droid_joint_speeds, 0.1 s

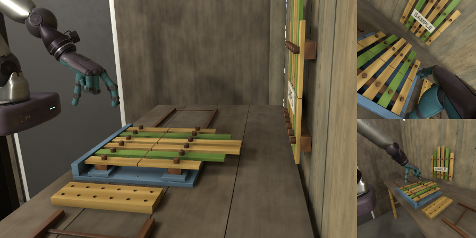R joints 113 22 103 135 -44 17 22, 403 -66 194, 0 0 -100, 100 1 0, 96, tips 15 -12 123, 24 106 124, 6 106 125, -10 41 66, -21 39 60. Torso joints 649. Base. Camera 837 -834 362, -25 93 -26, 97 25 -5

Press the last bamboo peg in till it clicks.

done
